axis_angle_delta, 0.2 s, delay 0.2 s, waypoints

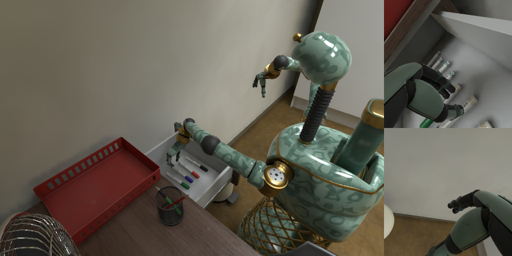R 349 -216 303, 0 0 -100, 81 -59 0, 81, tips 13 -10 103, 18 89 104, 3 90 105. L 502 228 58, 0 2 -100, 0 -100 -2, 22, tips 13 -22 105, 18 -57 105, 3 -57 105. Camera -29 650 819, 53 -55 -64, -74 -68 -3

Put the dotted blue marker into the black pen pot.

right position: 0.0 0.0 0.0; rotation: -0.99 -0.16 0.01 0.2
left position: 0.2 0.6 -4.4; rotation: 0.96 -0.10 0.25 1.8; gripper: 2.2; thumb: 0.0 -0.1 -0.1; index: 0.0 0.1 0.0; middle: 0.0 -0.1 0.0
